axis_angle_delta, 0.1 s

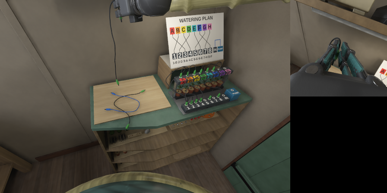R 683 222 1414, 69 67 -26, 69 -72 -1, 10. Base. Camera 131 16 1520, 70 14 -70, 20 -98 0

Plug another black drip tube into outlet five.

position: 0.0 0.0 0.0; gripper: 0.5
base: 0.0 0.0 0.0
